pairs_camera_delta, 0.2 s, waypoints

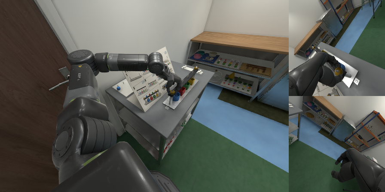R 583 171 44, 8 71 70, 76 -50 41, 12, tips 14 28 125, 15 66 126, 6 43 74, -10 41 66, -22 39 60. L 166 -28 573, 7 71 70, -94 29 -20, 22, tips 16 -28 124, 23 -66 125, 6 -65 125, -10 -43 56, -22 -42 51. Base. Head 50 41. Camera 520, -8 -71 -70

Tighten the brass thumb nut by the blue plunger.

R: position x=+0 y=+0 z=+0 rotation rx=+0.0 ry=+0.0 rz=+0.0 thumb thumb_x=+0 thumb_y=+0 thumb_z=+0 index index_x=+0 index_y=+0 index_z=+0 middle middle_x=+0 middle_y=+0 middle_z=+0 little little_x=+1 little_y=+0 little_z=-1 | L: position x=+1 y=+0 z=+0 rotation rx=+1.5 ry=+14.2 rz=+14.0 grip=-15 thumb thumb_x=+0 thumb_y=-13 thumb_z=-3 index index_x=+0 index_y=+7 index_z=-2 middle middle_x=+0 middle_y=+5 middle_z=-2 ring ring_x=+0 ring_y=+0 ring_z=+0 little little_x=+1 little_y=+1 little_z=+0 | base forward=+0 left=+0 turn_left=+0.0 | head pan=-0.1 tilt=+0.0
